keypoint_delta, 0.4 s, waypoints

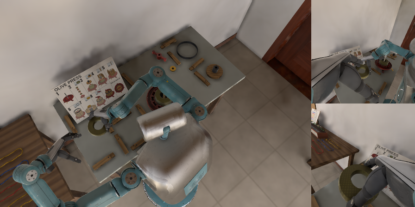R -305 1118 406, -27 90 -34, -83 -4 56, 96, tips 16 -18 120, 22 110 122, 4 110 124. L -335 943 230, 70 70 12, 16 0 -99, 96, tips 15 12 123, 21 -106 124, 4 -106 125. Base. Camera 2107, 1 90 43, 100 -1 0

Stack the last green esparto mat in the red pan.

R571441552505501502501500495t499510502i499483504m500490502 L501499500499501500499501500
